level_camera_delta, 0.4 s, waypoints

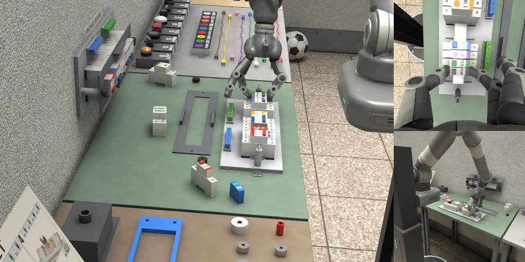R 215 756 1748, -3 95 -32, -100 0 9, 36, tips 0 -31 174, 30 94 177, 0 29 176, -30 95 176. Camera 837, 2 45 89, 100 -4 0

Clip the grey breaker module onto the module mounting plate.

R500498500500500501485t500531489i500500500m500454478r500500500
